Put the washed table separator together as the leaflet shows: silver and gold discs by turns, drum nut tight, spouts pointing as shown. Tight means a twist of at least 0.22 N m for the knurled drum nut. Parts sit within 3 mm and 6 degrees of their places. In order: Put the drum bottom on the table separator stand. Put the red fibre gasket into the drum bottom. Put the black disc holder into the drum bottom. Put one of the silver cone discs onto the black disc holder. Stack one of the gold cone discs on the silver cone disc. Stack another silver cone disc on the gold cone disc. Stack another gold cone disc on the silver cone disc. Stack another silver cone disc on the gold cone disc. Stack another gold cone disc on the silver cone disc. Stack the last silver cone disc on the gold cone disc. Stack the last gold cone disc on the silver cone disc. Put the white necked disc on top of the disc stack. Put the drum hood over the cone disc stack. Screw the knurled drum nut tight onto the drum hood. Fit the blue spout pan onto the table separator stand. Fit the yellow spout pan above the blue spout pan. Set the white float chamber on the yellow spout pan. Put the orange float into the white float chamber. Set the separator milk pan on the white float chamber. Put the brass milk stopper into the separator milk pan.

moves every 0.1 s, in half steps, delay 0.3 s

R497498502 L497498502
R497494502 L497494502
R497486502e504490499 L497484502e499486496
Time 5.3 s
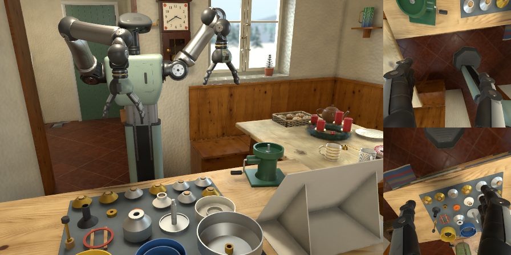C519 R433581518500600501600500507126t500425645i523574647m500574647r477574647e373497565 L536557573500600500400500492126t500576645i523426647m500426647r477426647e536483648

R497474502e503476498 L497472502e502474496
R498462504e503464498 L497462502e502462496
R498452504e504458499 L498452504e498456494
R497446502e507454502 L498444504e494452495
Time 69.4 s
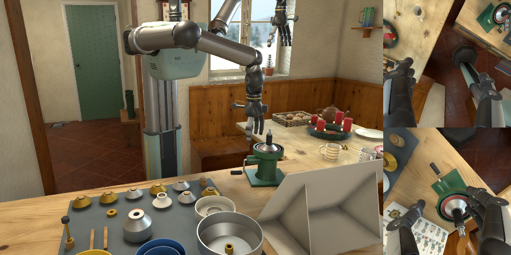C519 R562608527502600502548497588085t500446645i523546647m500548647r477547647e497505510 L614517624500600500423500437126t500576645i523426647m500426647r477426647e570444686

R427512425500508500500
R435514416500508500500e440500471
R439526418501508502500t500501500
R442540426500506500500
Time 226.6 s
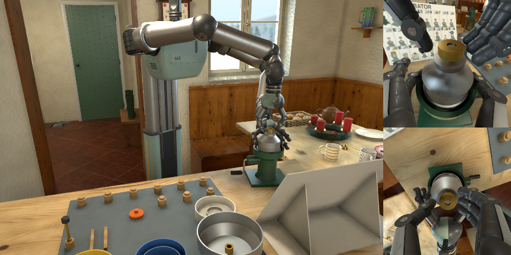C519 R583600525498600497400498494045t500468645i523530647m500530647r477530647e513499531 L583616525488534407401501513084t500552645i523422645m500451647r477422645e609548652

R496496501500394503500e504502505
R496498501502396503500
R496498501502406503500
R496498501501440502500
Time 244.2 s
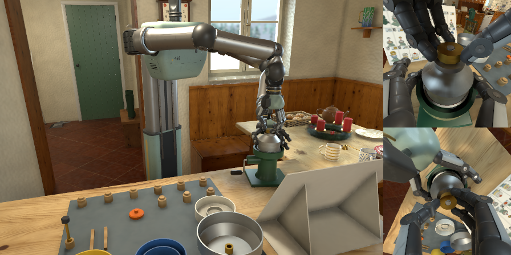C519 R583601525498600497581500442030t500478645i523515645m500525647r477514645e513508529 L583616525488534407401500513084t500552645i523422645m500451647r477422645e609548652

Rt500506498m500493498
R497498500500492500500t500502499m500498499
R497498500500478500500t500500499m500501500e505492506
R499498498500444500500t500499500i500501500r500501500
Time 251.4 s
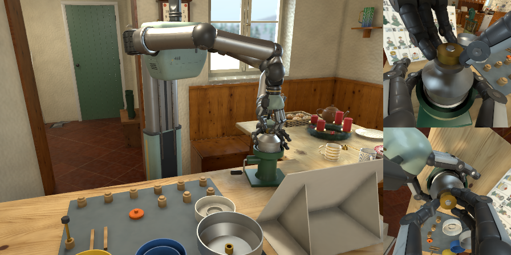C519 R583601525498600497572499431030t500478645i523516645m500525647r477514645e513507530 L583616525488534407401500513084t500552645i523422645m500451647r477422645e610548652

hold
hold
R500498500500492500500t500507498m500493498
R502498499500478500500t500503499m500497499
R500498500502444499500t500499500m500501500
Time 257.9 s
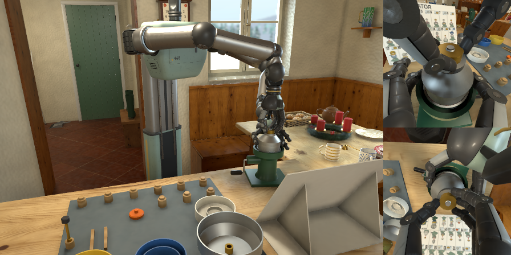C519 R583601525498600497596503528030t500477645i523516645m500525646r477515645e513506530 L583616525488534407401500513084t500552645i523422645m500451647r477422645e609548652

R498500501499596496500
R500500503500562497500
hold
R497498502500498500500m500493499 L498498501500500500500
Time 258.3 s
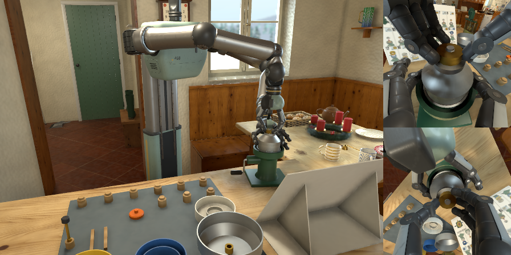C519 R583601525498600496593501463030t500477645i523516645m500525647r477515645e514507530 L583616525488534407401500513084t500552645i523422645m500451647r477422645e609548652

R497498500500496500500
R498498501
hold
hold
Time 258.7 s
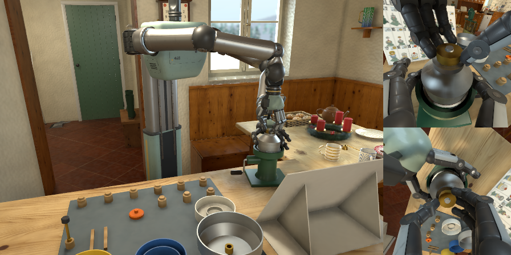C519 R582601524497600497574500433029t500477645i523517645m500524646r477515645e513509529 L583616525487534407401499513084t500551645i523422645m500450647r477422645e610548652

R496498501
hold
hold
hold
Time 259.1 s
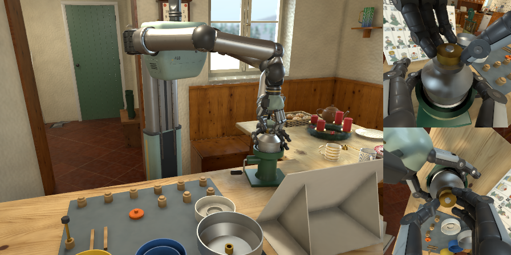C519 R582601524497600497574500433029t500478645i523518645m500524647r477515645e513509529 L583616525487534407401499513083t500551645i523422645m500450647r477422645e610548652

hold
R496498501i500497499r500501500
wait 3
R498498501500494500500t500506498i500498499m500495499
R500498503500480500500t500501500i500499500m500499500e507492512
R500498503501448502500t500499500i500501500m500501500
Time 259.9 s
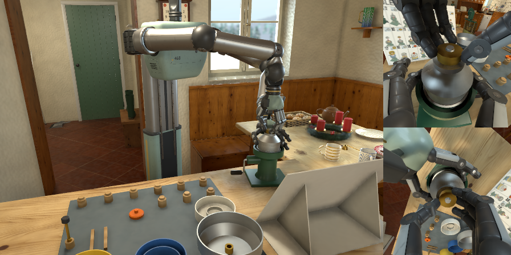C519 R582601524498600497574500433029t500478645i523518645m500525647r477516645e513509529 L583616525487534407401499513083t500552645i523422645m500450647r477422645e610548652

R500498503502418503500r500501500e508482514
R498500501502404503500t500500499i500502500m500501500r500502500
R496498501502402503500t500499500i500502500m500501500r500502500
R496498501504400505500t500497499i500505500m500504499r500505500
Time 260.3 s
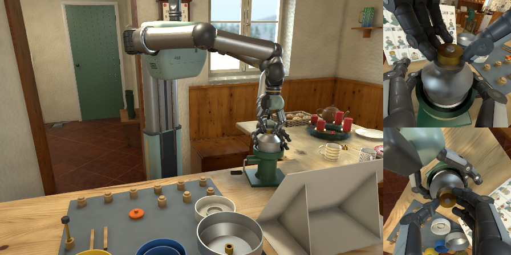C519 R583601524498600497590501457032t500476645i523518645m500526647r477516645e513507529 L583616525487534407401499513084t500552645i523422645m500450647r477422645e609548652

R496498501504400505500t500492500i500509501m500508500r500510501
R497498502502400503500t500493500m500506500r500510501e505498509
R496498501504408502500i500506501m500502500r500508501e502510503
R494498499502444503500t500498500m500498500
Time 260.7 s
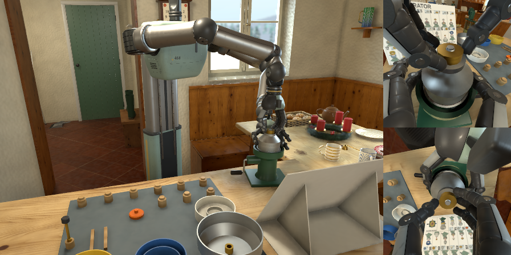C519 R583602525497600497596504529037t500474645i523522645m500528647r477520645e514502531 L583616525488534407401499513083t500552645i523422645m500451647r477422645e609548652

R496498501500480500500
R497498502i500502500
Ri500501500
R496498501500502500500t500502500i500498500m500498500r500499501
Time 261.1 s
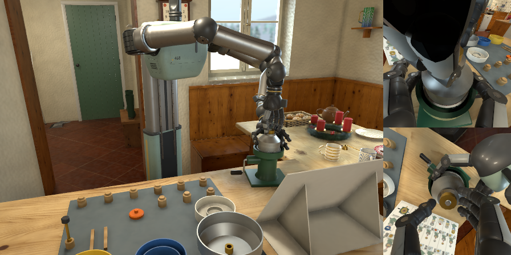C519 R583601525497600497567504574046t500468645i523529646m500532647r477529646e514502532 L583616525488534407401500513083t500552645i523422645m500451647r477422645e609548652

R496498501500508500500t500505500i500495500m500495500r500496501
R496498501500518500500m500494500
R496498501499532498500t500505500i500495500m500495500r500495500
R494498502499542498500t500505500i500495500m500494500r500494500
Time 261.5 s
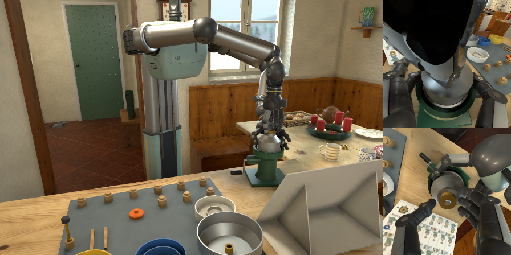C519 R583601525497600497568504574043t500469645i523529646m500530647r477529647e514501532 L583616525488534407401500513083t500552645i523422645m500451647r477422645e609548652

R493498501499548498500t500505500m500500499r500494500
R494500499499548498500t500502500i500496500m500500499r500494500
R496500501499548498500t500500499i500496500r500494500
R495498504499548498500t500499500i500501500r500494500
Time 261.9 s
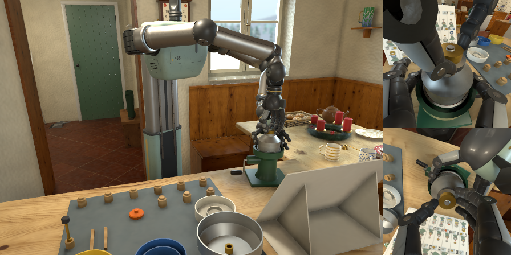C519 R583601525497600497584504554034t500474645i523523646m500526647r477523647e514503531 L583616525488534407401500513083t500552645i523422645m500451647r477422645e609548652

R494498502499548498500i500501500r500494500
R494498499499544498500r500494500
R496498501499528498500t500501500i500499500r500499499e503502510
Rt500509497i500495499m500496499r500495497
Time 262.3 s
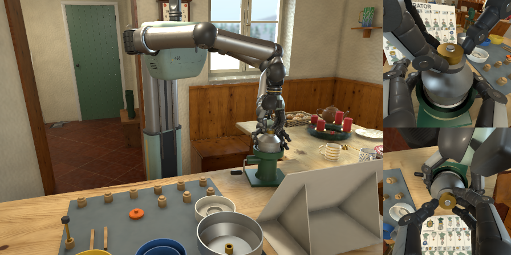C519 R583601525497600497598503520034t500474645i523520646m500526646r477516647e514506531 L583616525488534407401500513083t500552645i523422645m500451647r477422645e609548652

R494498502t500513496i500493498m500494499r500494497
hold
Rt500513496i500493498m500492498r500496499
Rt500510496i500494498m500493498
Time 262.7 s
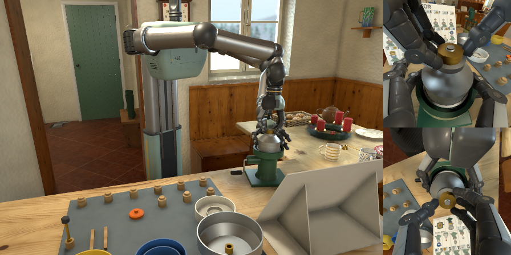C519 R583602525497600497600503503033t500476645i523520646m500526646r477512646e514506530 L583616525488534407401500513083t500552645i523422645m500451647r477422645e609548652

R496498501500492500500t500503499i500498499m500497499r500501500
R497498502500478503500t500499500i500501500m500501500r500502500
R497498502500446503500t500499500r500503500
R497498502502414503500t500499500i500502500m500502500r500503500
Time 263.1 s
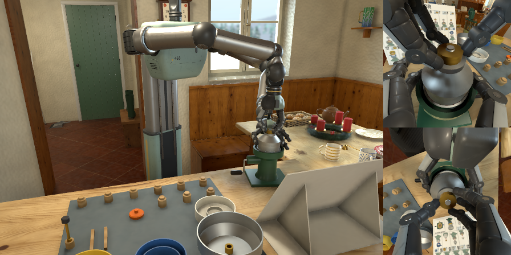C519 R583601525498600498600502504032t500477644i523520646m500526646r477507644e513506530 L583616525488534407401499513083t500552645i523422645m500451647r477422645e609548652

R496498501502400503500t500499500m500502500r500503501
R497498502502398503500t500497500i500504500m500504500r500504501
R497498502502398503500t500492500i500508500m500507500r500511501
R497498502502396503500t500491500m500505500r500515501e502500503
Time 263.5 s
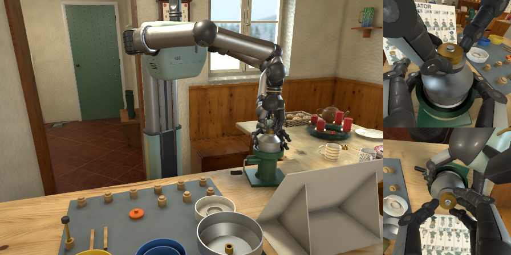C519 R583602525497600497587504549035t500475645i523521646m500528646r477510644e514504531 L583616525488534407401499513083t500552645i523422645m500451647r477422645e609548652

R496498501502400503500r500515501e502510499
R494500499502398503500t500498500m500500501e504510505
R496498501502398503500t500501500i500501500m500498500e502506503
R495498504502396503500e502504503
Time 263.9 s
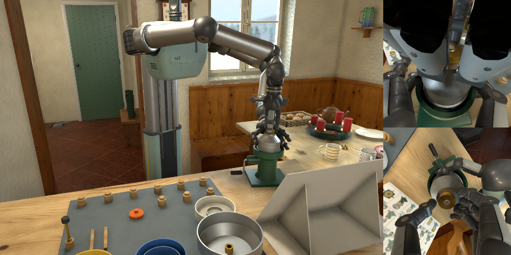C519 R583601525497600497527504596047t500468645i523528646m500533646r477522646e514501532 L583616525488534407401499513083t500552645i523422645m500451647r477422645e609548652

R496496501502396503500m500497499r500502500e502502503
R496498501502398503500m500498500e504504505
R496500501502398503500e502504503
R496498501502396503500e504506505
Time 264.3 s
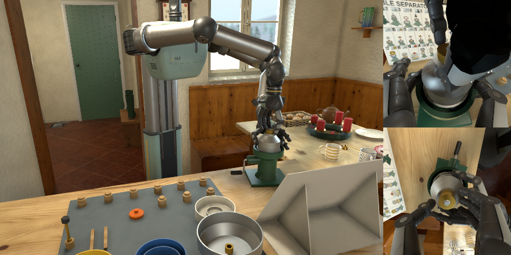C519 R583601525498600497452501588047t500468645i523530646m500532646r477529646e514501531 L583616525488534407401500513083t500552645i523422645m500451647r477422645e610548652

R496498501502396503500e504506505
R496498501502398503500e504506505
R496498501502398503500e504506505
R497498502502398503500e504504505
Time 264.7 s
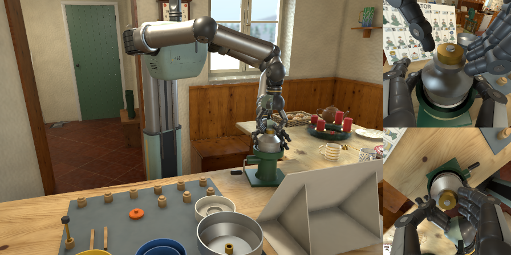C519 R583601525498600497408499539045t500468645i523530646m500530646r477530646e514501531 L583616525488534407401500513083t500552645i523422645m500451647r477422645e609548652

R497498502502396503500e504504505
R496498501502398503500e502504503
R496498501502398503500e504506505
R496498501502398503500
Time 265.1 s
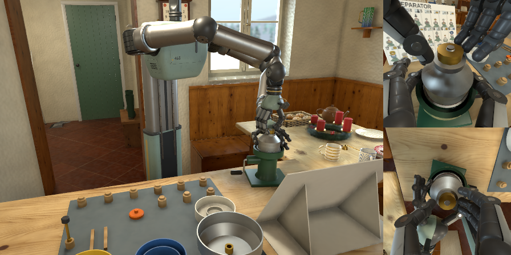C519 R583602525498600497411497454045t500468645i523530646m500530646r477530646e514501531 L583616525488534407401500513083t500552645i523422645m500451647r477422645e609548652

R496498501502396503500
R496498501502404503500
R496498501503442500500
hold
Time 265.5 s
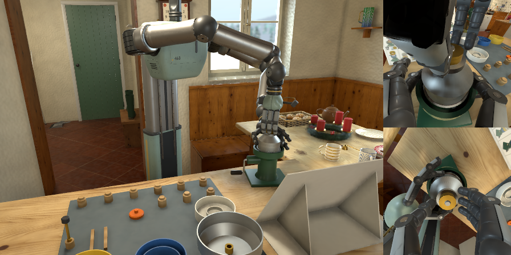C519 R583602525497600498469497405045t500468645i523530646m500530646r477530646e514500532 L583616525488534407401499513083t500552645i523422645m500451647r477422645e609548652

R496498501500498500500
hold
R496498501
Rt500501500i500499500m500499500r500499500
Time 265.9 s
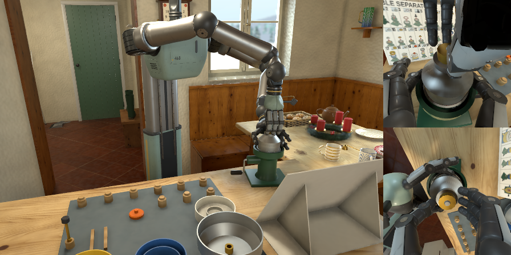C519 R583602525497600498505498400045t500468645i523530646m500530646r477530646e514496533 L583616525488534407401500513083t500552645i523422645m500451647r477422645e609548652

R496498501499508498500t500505500i500495500m500495500r500496500
R496498501499522498500t500508500i500492500m500492500r500492500
R496498501499554498500t500510500i500496500m500495500r500490500
R496498501499586498500t500505500i500496500m500495500r500496500
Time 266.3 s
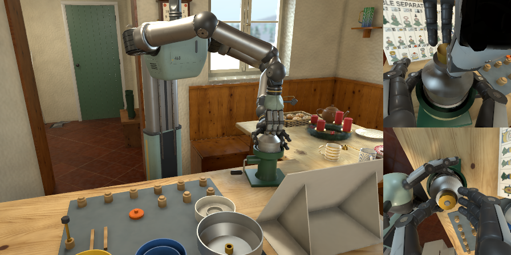C519 R583601525497600498504498400044t500468645i523529646m500530646r477530646e514497533 L583616525488534407401500513083t500552645i523422645m500451647r477422645e609548652

R496498501498600497500t500499500i500496500m500501500r500496500
R496498501498604497500t500507497i500496499m500495498r500498499
R493498501498604497500t500517494i500492498m500490497r500493498
R494500502496604498500t500525490i500490497m500485496r500490497
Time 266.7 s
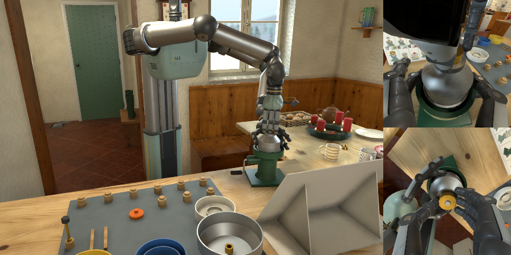C519 R583601525497600498458497409032t500475645i523523646m500525647r477522646e514499532 L583616525488534407401500513083t500552645i523422645m500451647r477422645e609548652

R494498499496602498500t500522491
R494498499498602497500t500520493i500492498m500481495r500494499e504514505
R492498499498604497500t500516494i500494498m500481495r500498500
R494498502500462500500e503504510 L496498501500500500500
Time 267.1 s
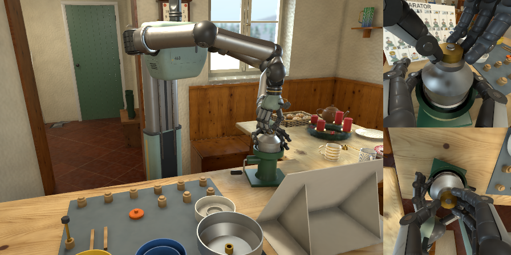C519 R583602525497600497406497465029t500480643i523517645m500526647r477514644e514505531 L583616525487534407401500513083t500552645i523422645m500451648r477422645e610548652

Ri500499500m500483496 Lm500536494
R494498505501450502500
R494498502m500479494
hold
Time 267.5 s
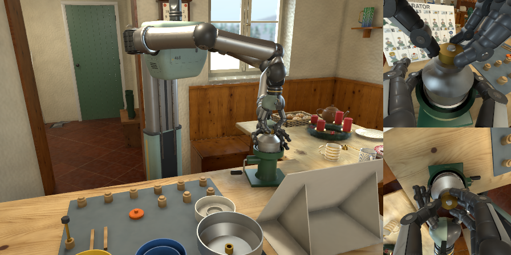C519 R584602525498600497401497486029t500480643i523514644m500527647r477511644e514507531 L583616525487534407401501514083t500553645i523422645m500451648r477422645e609547652

R494498502500500500500t500519493i500497499m500477493r500498499
R494498502500508500500t500520492
R494498502499520498500t500521491i500495498m500475492r500496498
R492498503499534498500e503500500
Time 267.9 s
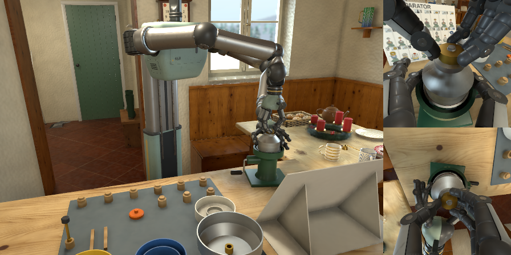C519 R584601525497600497402497478029t500480643i523513645m500527647r477511644e514506531 L583616525488534407401501513083t500553645i523422645m500451647r477422645e610548652

R492498503499542498500r500495498e504498502
R492498503499546498500i500498499e504500505
R492498503499548498500e504504502
R492498503499548498500e505506506
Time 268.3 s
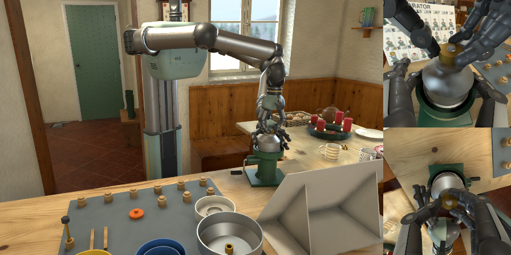C519 R584601525497600497400497499029t500481644i523511644m500527647r477511643e514506531 L583616525487534407401501514083t500553645i523422645m500451648r477422645e610548652

R494498505499550498500i500501500m500474491r500498499e506506505
R494498505500550497500e504506505 L497498502
R494498505500540497500e502508503
R492498503499522498500i500503502e502506506
